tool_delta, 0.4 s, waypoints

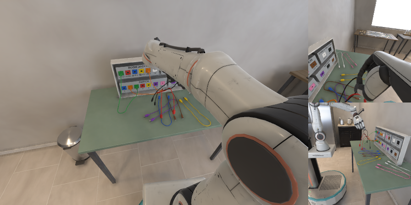R 131 412 592, -3 88 47, 100 0 6, 0, tips 25 57 155, 27 74 157, 9 64 89, -14 61 79, -31 59 72. Base. Camera 731, 0 70 72, 100 0 0

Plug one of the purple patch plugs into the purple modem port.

R504505492500500501500t504527483i506475481m500499501r499500500l501500500
